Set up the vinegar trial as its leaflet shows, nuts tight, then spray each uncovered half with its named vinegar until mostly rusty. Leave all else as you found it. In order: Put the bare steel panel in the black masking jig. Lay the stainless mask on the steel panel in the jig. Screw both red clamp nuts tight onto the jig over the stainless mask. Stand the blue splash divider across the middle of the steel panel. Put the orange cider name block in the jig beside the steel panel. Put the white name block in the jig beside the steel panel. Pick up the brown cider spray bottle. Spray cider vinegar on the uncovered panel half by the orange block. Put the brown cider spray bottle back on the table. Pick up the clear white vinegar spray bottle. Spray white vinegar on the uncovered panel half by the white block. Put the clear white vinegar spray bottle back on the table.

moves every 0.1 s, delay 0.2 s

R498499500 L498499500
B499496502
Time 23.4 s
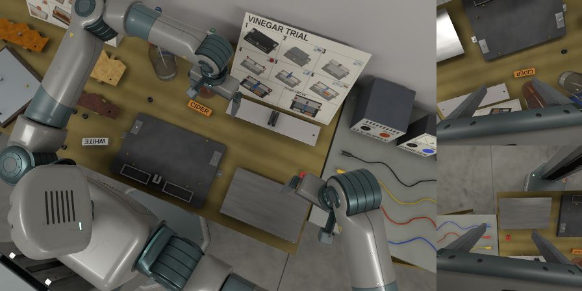C574 R555697262500600500415500552128e566659184 L494715343500600500415500552128e417658379

B495486507
L500499499 B490472514
R501500496 B485459520
R502500495 B482449524
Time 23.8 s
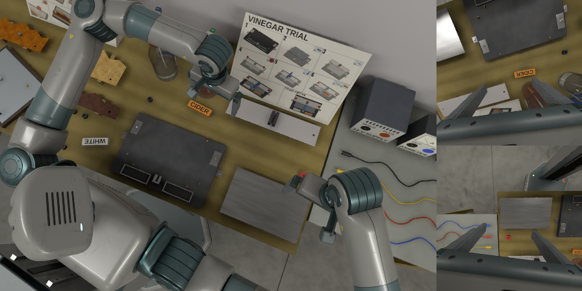C574 R556696262500600499414500551128e568659184 L494715342500600500414500551128e418658377

L501499497 B480443526
B479441528
B480444527
B483450525
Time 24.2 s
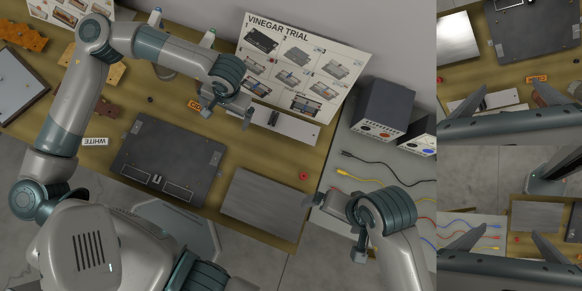C574 R570697253500600500411500545128e585659178 L502714329500600500411500545128e422658361

B486459520
B490472514
B495486506
hold
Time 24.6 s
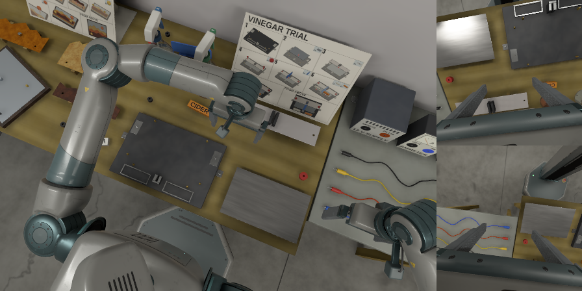C574 R583697248499600500408500539128e604659173 L510715319500600500408500539128e428658344

hold
hold
hold
hold
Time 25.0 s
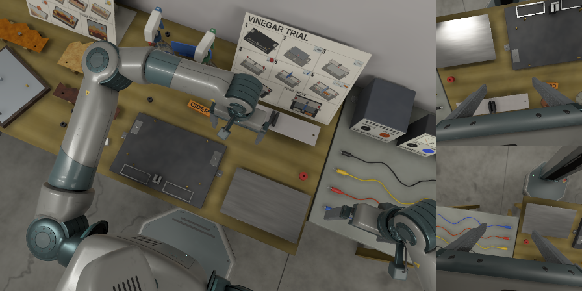C574 R583697248500600499408500538128e607658173 L510715319500600500408500538128e429658341

hold
hold
hold
R491507502501500501462 L499500488499500499462
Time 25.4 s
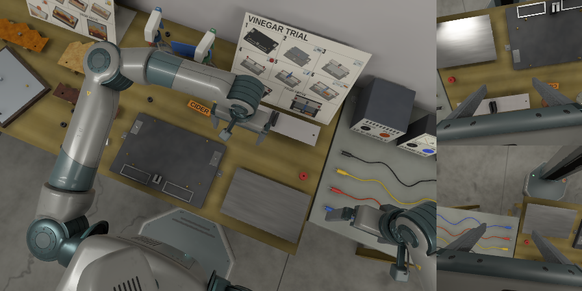C574 R584697248500600500408500538128e607659172 L511715318500600500408500538128e429658341

R484517504501500503500e505513504 L500500473499500497500
R473530507503500506500e507522507 L501503453498500494500
R465539510504500509500e509530507 L501506441497500491500
R458545512505500512500 L501513433495500488500
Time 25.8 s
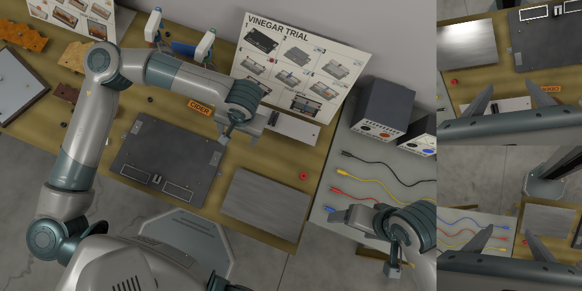C574 R581700249498600500408498538090e608660173 L511715313502600499408502538090e430658341

R455548514506500513500 L501518430494500487500
R456546514506500512500 L501523433494500487500
R460543512505500511500 L501526439494500489500
R470535509 L501525454496500492500
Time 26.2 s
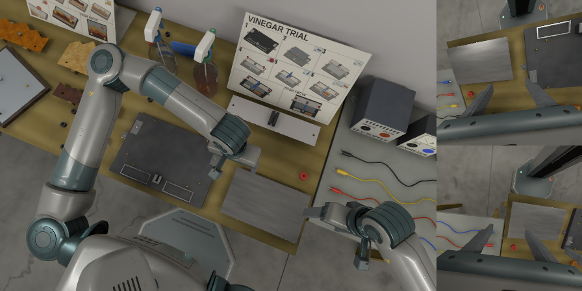C574 R567716253485599506409484538090e610670174 L512720291515599495409516538090e431660341

R481527506502500505500 L500522470
R490515503 L499514484498500498500
hold
hold
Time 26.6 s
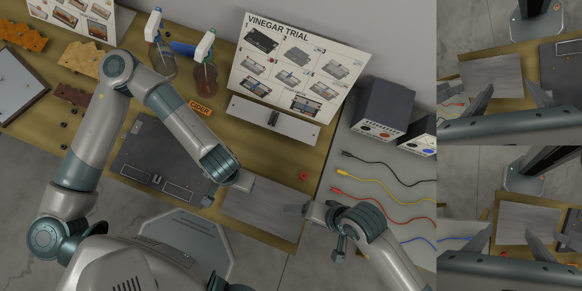C574 R558728256477597509410475537090e611674175 L512728276524597491410525537090e435666341

hold
hold
hold
hold
hold
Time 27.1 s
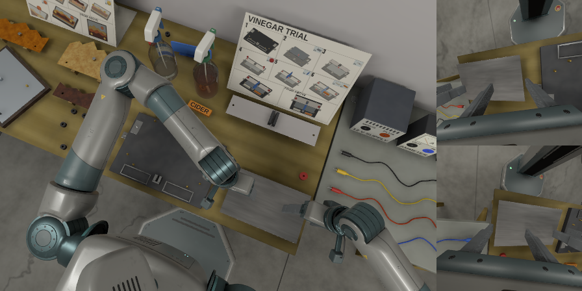C574 R557729256476597510411474537090e611675175 L512729275524597490411526536090e436667341

R498498499 L498498500
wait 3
R498506500 L500507499
R497513501 L501514499
R496519501 L501520498501501500500e505510500
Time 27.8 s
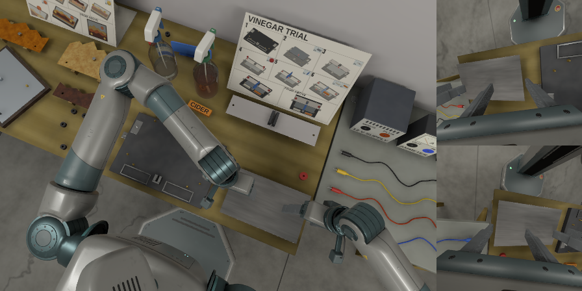C574 R557729256476597510411474537090e611674175 L512729275524597490411526536090e436667341

R496519501 L501519499
R496517500 L501517499
R496514500 L501514498
R495508501 L502509498
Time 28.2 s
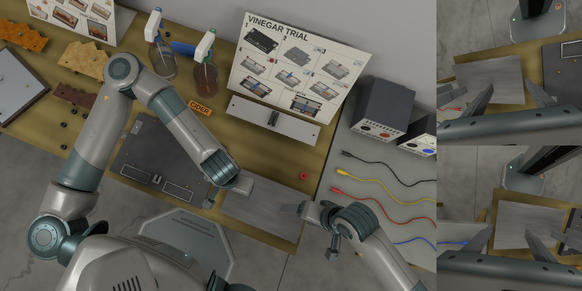C574 R556734257476597509411474537090e611676176 L513735275524597490411526537090e437670341

R494503502 L504504497
R493500502 L505501497
R493499502 L504499497
R494499501 L503499498
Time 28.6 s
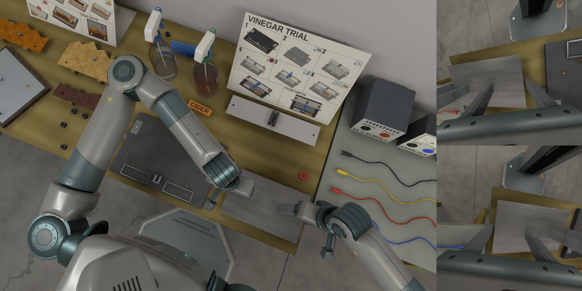C574 R555738257476597509411474537090e612676177 L514739274524597490411526537090e439673341

R494499501 L503499498
hold
hold
hold
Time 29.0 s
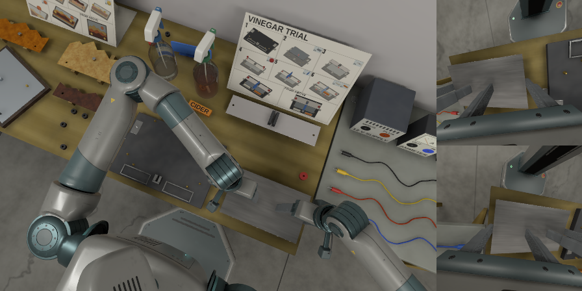C574 R554738258477597509410475537091e612675178 L515739274523597491410524537091e440672340

R495488501 L503488497
R492479503 L500479499
R481476509 L489475505
R468481516 L475480512
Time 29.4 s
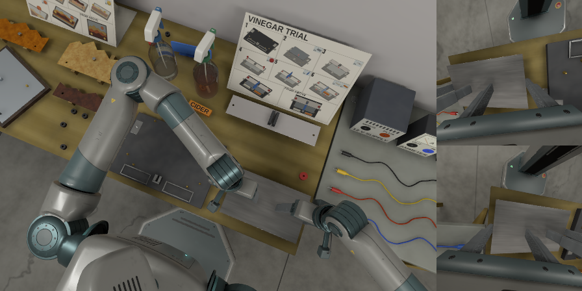C574 R554738258478597509410476537091e612674179 L515739274522597491410524537091e441672340

R455488523 L463487520
R448493527e495460556 L456493524
R445497528e491459562 L453496525
R445498528e486461565 L453497524
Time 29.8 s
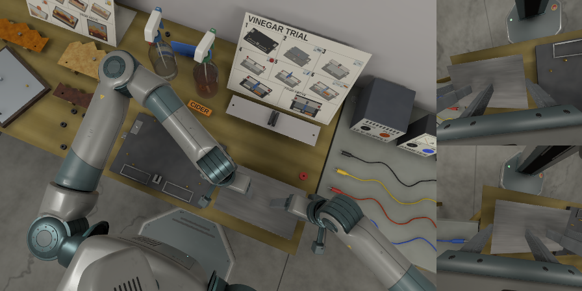C574 R547732262478597509410476537091e612666188 L508732278522597491410524537091e432669343

R445498527e481465567 L453498524
R444498527e478468567 L453498524
R444498528e474471567 L452498525
R443498529e470475567 L452497526
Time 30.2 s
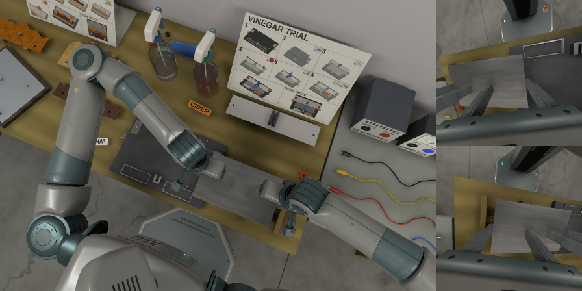C574 R530732271478597509410477537091e607652210 L491732287523597491410524537091e412670348

R443498529e467478565 L452498526
R443498529e463481563 L452498525
R444497528e461483559 L452498525
R444498528e459487556 L453498525
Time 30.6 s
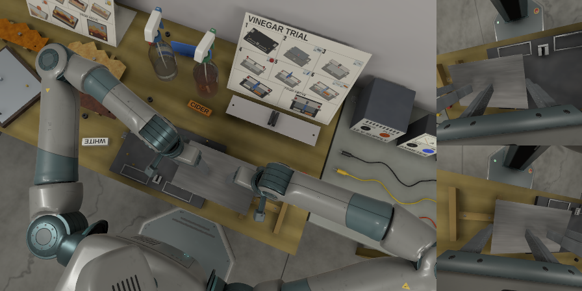C574 R513732280479597509410477537091e597641233 L474732296522597491410524537091e389673350

R444498529e458489553 L453498525
R444498529e456492550 L453498525
R445498529e456495546 L454498525
R447497527e458498541 L456498524
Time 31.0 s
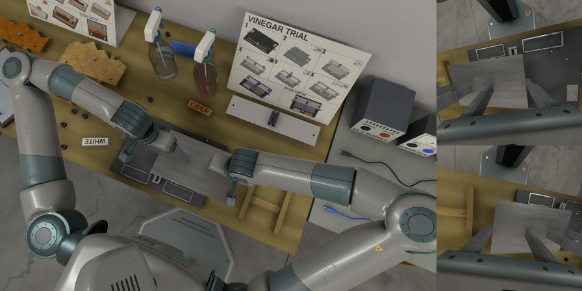C574 R496732289479597509410477538091e582635252 L456732306522597491411524537091e364677345

R455498523e465500533 L464498519
R465497517 L474498514
R478497511 L486498507
R488497505
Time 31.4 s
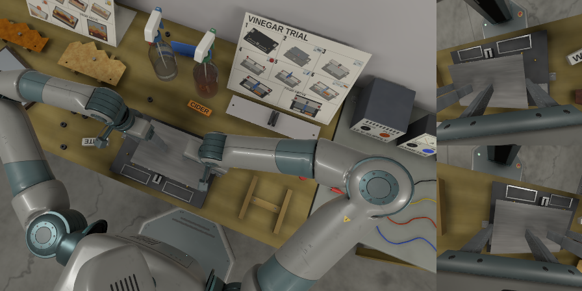C574 R479732298479597508410477538091e567632267 L440732315523597491411524537091e343680336

hold
hold
R496502501 L504503497
R496507502501499502500 L504507497500499498500
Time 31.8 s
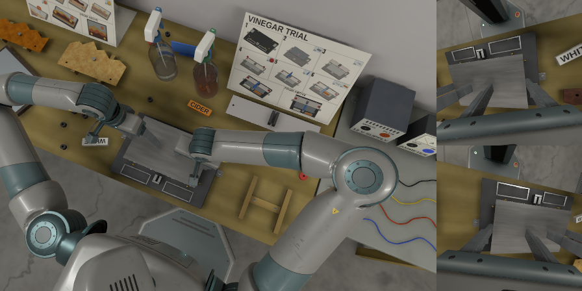C574 R475732301479597509410477537091e563632270 L435732317522597491410524537091e338681333

R497510502 L505511497
R497510502 L505510497
R497508501 L505509497
R496507500 L505507497
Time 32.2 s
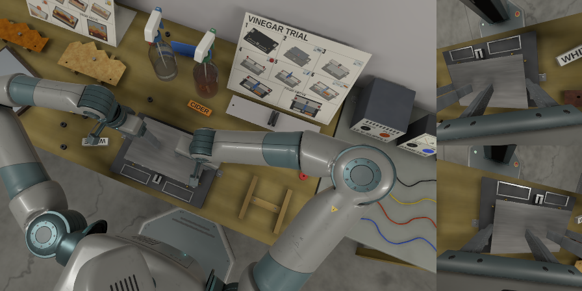C574 R475734301479597509410477537091e563633271 L435734317522597491410524537091e338682333

R496506500 L505507497
R496506501 L505506498
R497503501 L504503498
R498500500 L503500498
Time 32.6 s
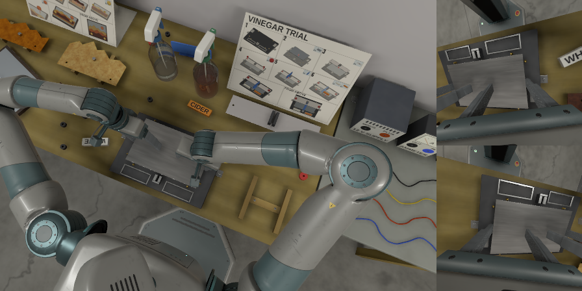C574 R475738301479597509410477537091e562635273 L435738317522597491410524537091e338684333

L502499498
R499499500 L501499499
R500498499 L500499499
R501498499501499502500
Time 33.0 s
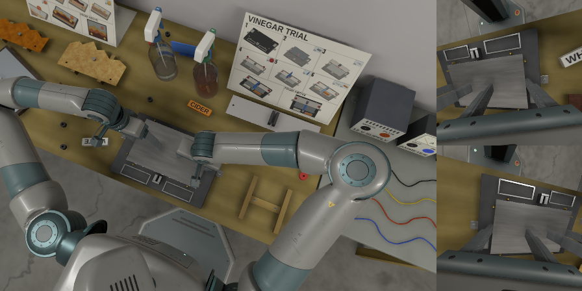C574 R475739301479597509410477537091e563636273 L435739317522597491410524537091e337685333

L499498500e496498497
R503498498 L498498500
R504498498 L496498500
R505497497 L496497500
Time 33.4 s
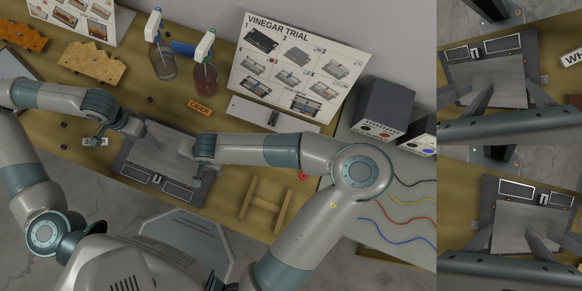C574 R475739301477597509410475536090e564637273 L435739317524597491410525537090e336685332

hold
hold
hold
hold
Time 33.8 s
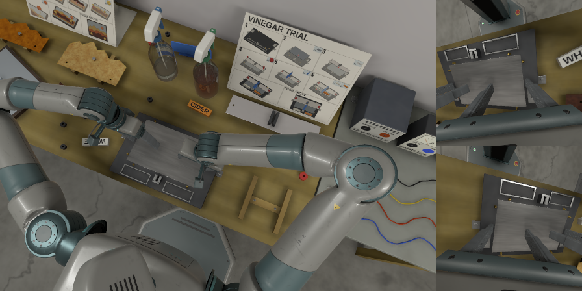C574 R477738301477597509410475536090e566636272 L434738318524597491411526537090e334684331

hold
hold
R501499498 L502498498
R502499498
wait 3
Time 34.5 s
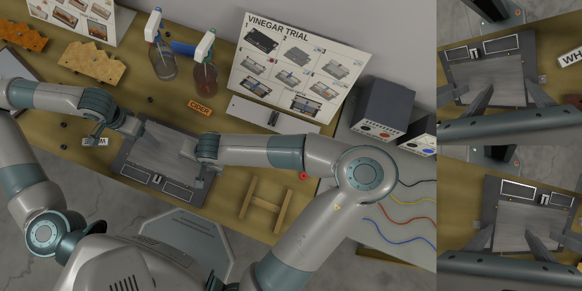C574 R477738300477597509410475536090e566636271 L434738318524597491411526536090e335684331

hold
R500498499e499498499
R500495499e499495499 L501495499e500496500
R500490499e499490499 L501489499e500490500
R500484498e500485501 L501483499e500484500
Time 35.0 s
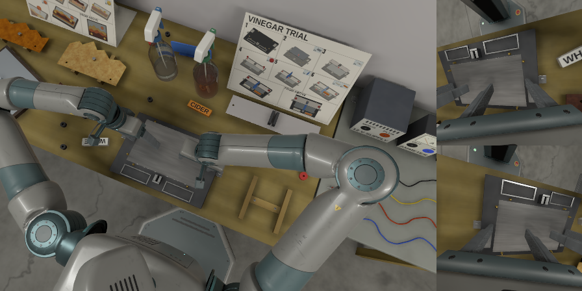C574 R477738300477597509410475536090e566636271 L434738318524597491411526537090e335684331

R501478498e501480501 L500477498e500479500
R501473498e501476500 L500472498e500475500
R500468499e502474498 L500468499e501473500
R500469499e502475499 L501469499e501474501
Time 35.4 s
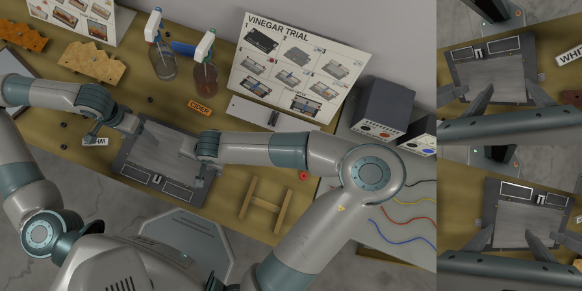C574 R477732300477597510410475536090e565631271 L434732318524597491411526537090e335679331

R500471499e501476500 L501472499e501475501
R501474499e501477501 L501474498e501475501
R501474499e501476501 L500474499e500475500
R501473499e501475501 L500472499e500474500
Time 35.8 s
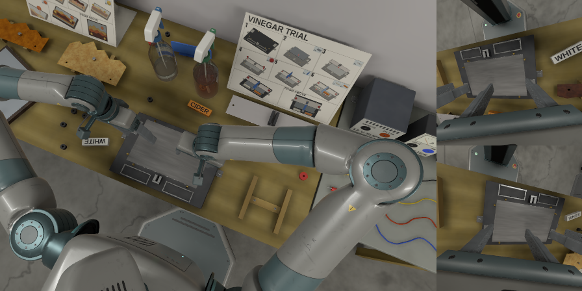C574 R477722300477597509410475536090e566622270 L434722318524597491411526536090e335670331

R500472498e501474501 L500472498e500474500
R500472498e501474501 L501472498e501473501
R500472498e501474500 L501471498e501473501
R501475499e501476501 L501474499e501475501
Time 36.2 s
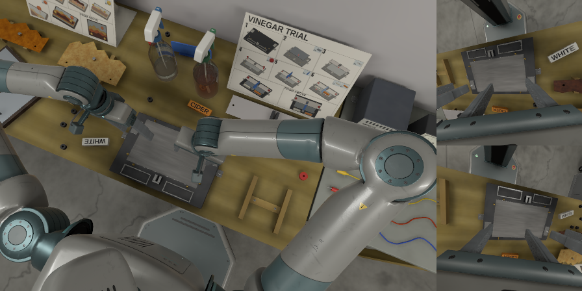C574 R477713300477597509410475536090e566612270 L434712318524597491411526537090e335661331

R501475499e501477501 L501474499e500476500
R501475499e501477501 L501475499e500476500
R500474498e501477501 L500474499e500476500
R500473498e501476500 L500473498e500475500
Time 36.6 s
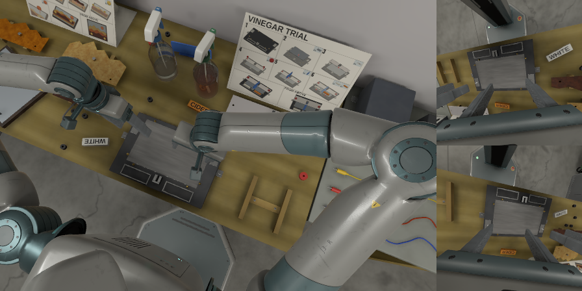C574 R477704300477597509410475536090e566603270 L434704318524597491411526537090e335652331

R500475498e501477501 L500475498e500477500
R501475499e501477501 L501475498e501476501
R501475499e501477501 L501475499e501476501
R501474499e501477501 L501474499e501475501
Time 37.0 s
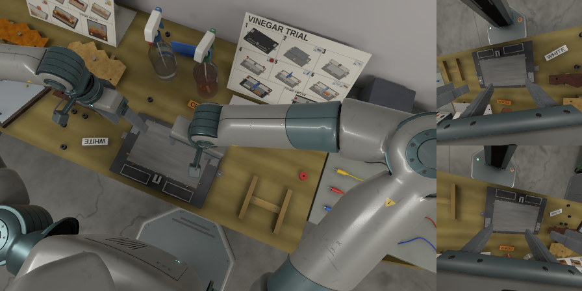C574 R477695300477597509410475536090e566595270 L434695318524597491411526537090e335643331

R500474498e501476501 L501473499e500475500
R500474498e501476501 L501473498e500475500
R500475498e501477501 L500474498e500476500
R501478499e501478502 L500478498e500478500
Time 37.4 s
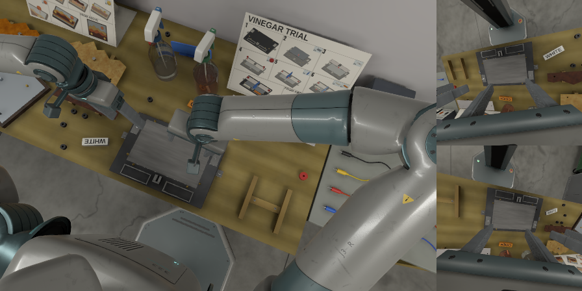C574 R477686300477597509410475536090e566586270 L434686318524597491411526537090e335634331

R501482499e500481503 L500483498e500481500
R501488499e500487503 L501488499e500487501
R500494498 L501494499
hold
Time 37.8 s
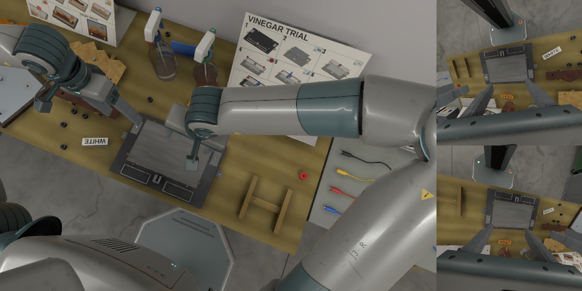C574 R477679301477597509410475536090e566578270 L434679318524597491411526537090e335626331

hold
hold
R510503504500500500462 L495500509499496501460
R521508510500500499500 L490504521498490501500
R536516519499501498500 L482509539495478503500
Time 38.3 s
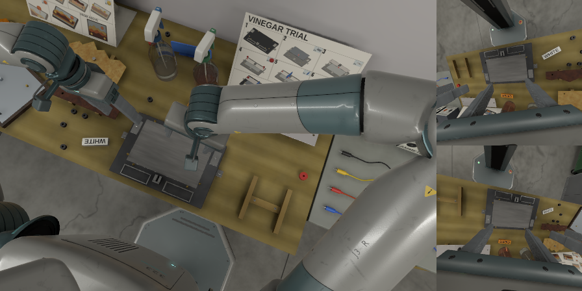C574 R477679300477597509410475536090e565576271 L434679318524597491411526536090e335625331

R547521525499501496500 L479513551493467505500
R555526529498501495500e525525494 L479516558491458507500
R558529531498500494500e521525496 L483517558491453508500
R559531531498500494500e517525498 L488517556492450508500
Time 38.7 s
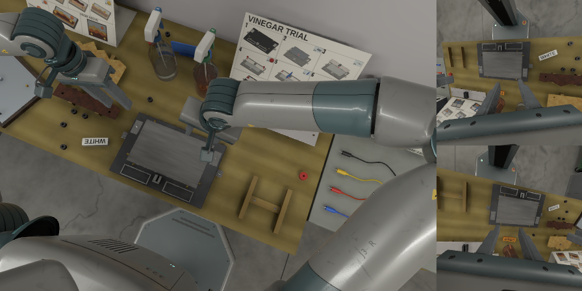C574 R487683306478597509410477536052e572582270 L429681329523597491404524515050e330627328

R558532530498500493500 L491517553492449508500
R558533529498501493500 L494517550493448508500e514502511
R557534529498501493500 L495516548493448508500e516501513
R556535530498501493500 L497516546494448507500e518501514
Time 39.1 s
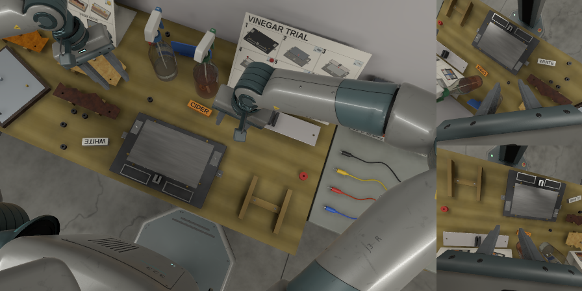C574 R506694317485599505408484537052e579591268 L424688349519598492410514458050e330629328

R556536529498500493500 L498516545495449507500e520503514
R554537529498500493500 L498515544495449507500e521503514
R553539528499500494500 L498515544496449506500e524502515
R546542524499500495500 L498515544496448506500
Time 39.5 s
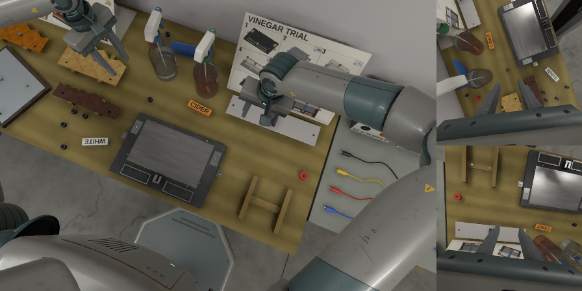C574 R526706328492600502408492538052e581600270 L422694366515599493451501413050e336629332

R537543519500500496500e502543509 L500516543497448506500
R523538512e502541507 L500517543497448506500
R512530506 L501518544497448506500
R505517502 L502518545498448505500
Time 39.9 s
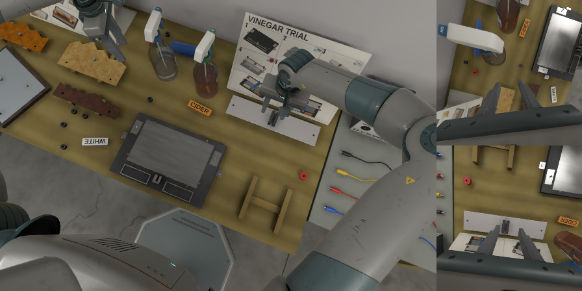C574 R542721337498600499407499538052e582611273 L422699381511599495511494401050e343630337

L503520545499448505500
L504523546500449505500
L508526547500449505500
L515532546500448505500
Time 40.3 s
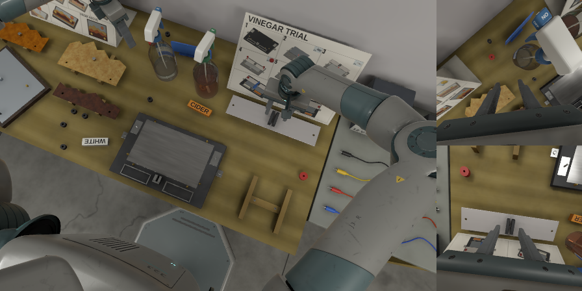C574 R545729339499600500407499538052e582619274 L422706397507600496567493426050e354633342

L521538544501449504500
L524545536501455504500
L521548527502463503500
L515543516502476502500
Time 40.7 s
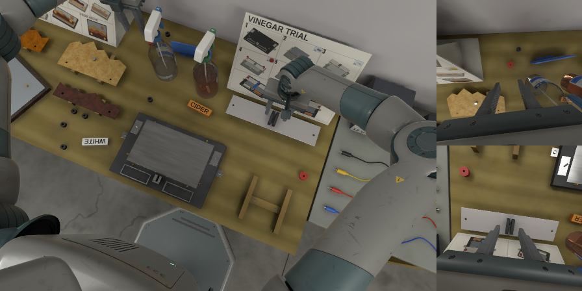C574 R545729339500600500407500538052e583619274 L426717414503600498598497479050e372638348

L508533507
L503519501
hold
hold
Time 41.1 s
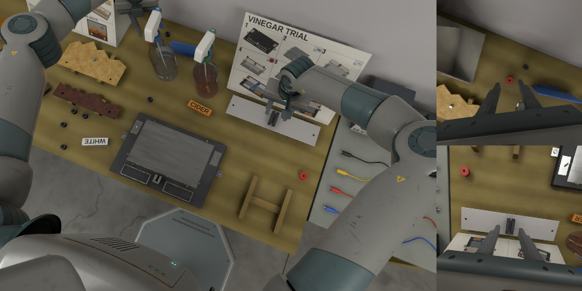C574 R545729339499600500407499538052e583619274 L431732422500600499599500513050e389647349

hold
hold
hold
hold
L500498497
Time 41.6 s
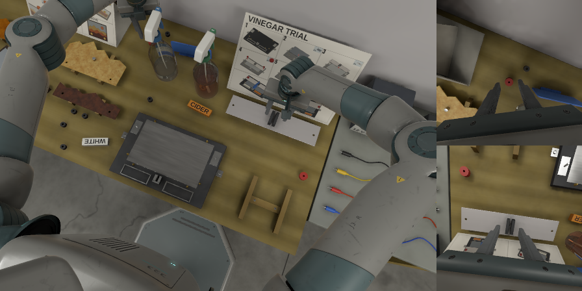C574 R545729339499600500407499538052e583619274 L432735422500600500599500513050e389648349

hold
hold
hold
R498507499500500500494
R497514499
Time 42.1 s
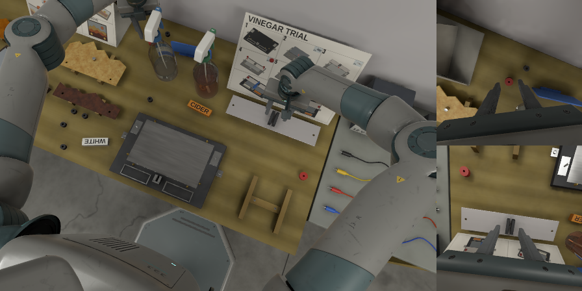C574 R545729339499600500407499538052e583619274 L432735422500600500599500513050e389648349

R497521499
R499521499
R500520499
R500516499 L500498498
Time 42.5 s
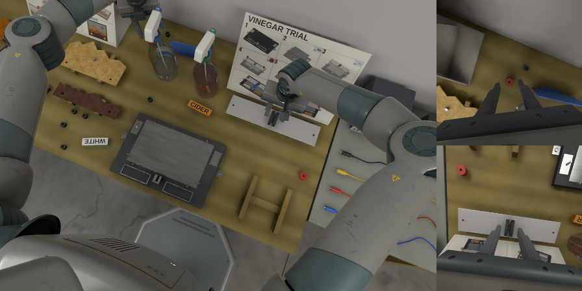C574 R545733339499600500408499538046e582622275 L432735422500600500599500513050e389648349

R499510498
hold
R500500499
R500499499500500500460
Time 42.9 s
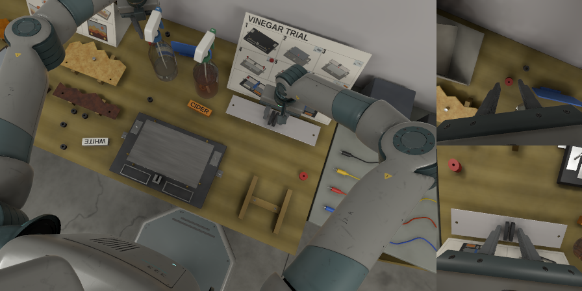C574 R544739339499600500407500538046e581626276 L432735422500600500599500513050e389648349

R500499499500500500460
R500499499500500500469
hold
hold
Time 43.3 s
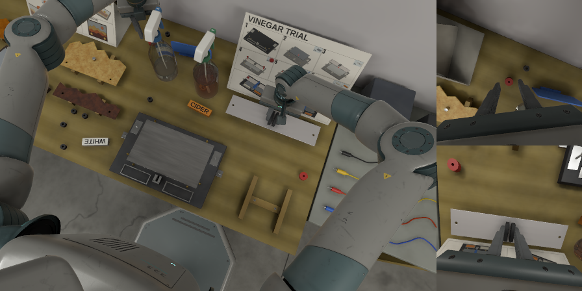C574 R544739339500600500408500538025e581626276 L432734422500600500599500513050e389648349

hold
R498487498
R493476495
R478464488
R462460478e494469502
R446468471
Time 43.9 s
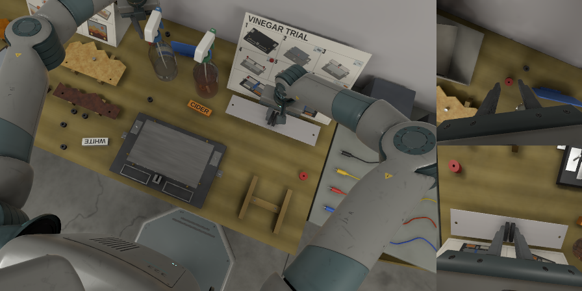C574 R544737339499600500407500538026e581625276 L432735422500600500599500513050e389648349

R436478469
R430487471
R427490477
R426491483e457494531
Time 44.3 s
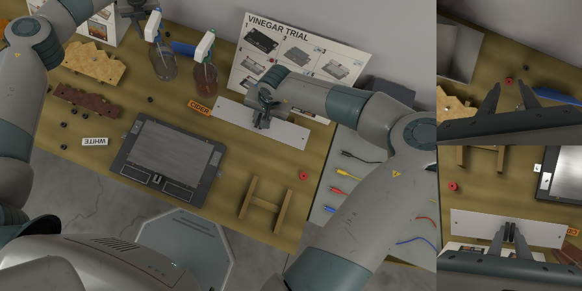C574 R528727330500600500408500538026e578615277 L432734421500600500599500513050e389648349

R425491488e451497533
R424493490e448499532
R424495490e447504530
R424500489e442507529
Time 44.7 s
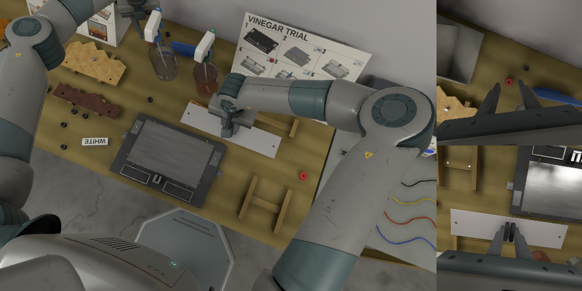C574 R503724324500600500408500538026e565612287 L432735422500600500599500513050e389648349

R426503488e442510526
R432511488e443516523
R440518488e448522519
R458522491e463523513
